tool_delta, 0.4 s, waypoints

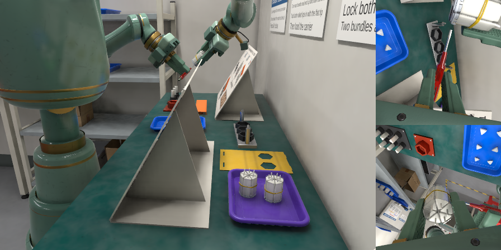R 45 108 1021, -56 68 47, 1 57 -82, 36. L -13 146 952, 72 69 -13, 57 -68 -47, 12. Base. Camera 360, 0 33 94, 100 1 0

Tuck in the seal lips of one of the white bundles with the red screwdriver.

R500500500500500500464 L508500500500500500488 B500500500
